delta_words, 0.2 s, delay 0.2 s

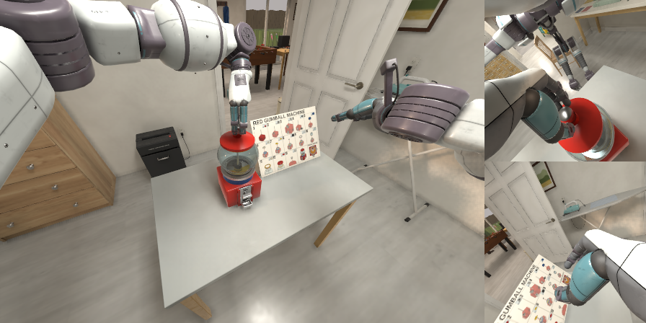R 335 236 493, -35 57 74, 90 0 43, 27, tips 21 25 153, 22 92 155, 9 54 93. L -16 280 509, -1 100 1, -14 -1 99, 37, tips 21 -29 153, 34 -87 155, 9 -86 154. Base. Head 0 41. Camera 1377, 0 66 75, 100 0 0

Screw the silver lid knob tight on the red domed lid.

R right 0 open 1t500500500i500500500m500501499 L left 2 up 1 near 1 ccw 43 tipright 1 open 1t500500499i500499500m500500500 B500500500 E500500
